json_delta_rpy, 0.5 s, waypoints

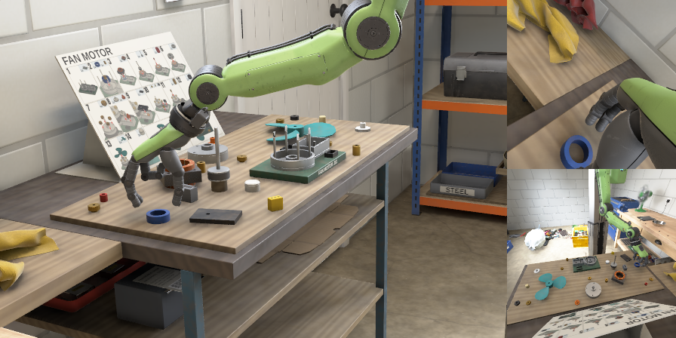R 542 -201 53, 0 0 -100, 99 -11 0, 55, tips 15 12 124, 24 82 125, 6 82 125, -10 40 66. Base. Camera 308 1088 491, 5 -96 -29, -100 -4 -4

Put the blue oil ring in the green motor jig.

{"arm": {"position": {"x": -0.3, "y": -0.3, "z": -23.3}, "rotation": {"roll": 0.1, "pitch": -0.1, "yaw": 0.2}, "grip": 0.57, "thumb": {"thumb_x": 0.1, "thumb_y": -0.3, "thumb_z": 0.0}, "index": {"index_x": 0.0, "index_y": 0.2, "index_z": 0.0}, "middle": {"middle_x": 0.5, "middle_y": 0.1, "middle_z": 0.0}, "ring": {"ring_x": 0.0, "ring_y": -0.2, "ring_z": 0.0}}}
